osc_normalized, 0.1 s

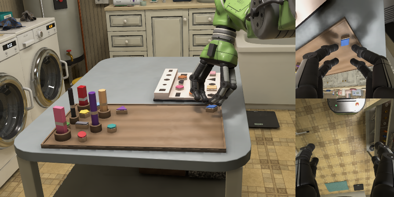R 388 -29 127, 0 0 -100, 0 100 0, 126, tips 18 -74 147, 18 74 147, -18 74 147, -18 -74 147. L 342 396 50, -39 16 -91, -38 -92 0, 28, tips 18 22 146, 18 -22 147, -18 -22 147, -18 21 147. Base. Camera -523 235 401, 87 33 -37, 34 -94 -5

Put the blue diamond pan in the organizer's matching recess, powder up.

[0.000, 0.000, 0.000, 0.000, 0.000, 0.000, -1.00, 0.000, 0.000, 0.000, 0.000, 0.000, 0.000, 0.000, 0.000, 0.000, 0.000, 0.000, 0.000, -0.003, -0.001, -0.014, 0.000, 0.000, 0.000, 0.56, 0.000, 0.000, 0.000, 0.000, 0.000, 0.000, 0.000, 0.000, 0.000, 0.000, 0.000, 0.000, 0.000, 0.000, 0.000]
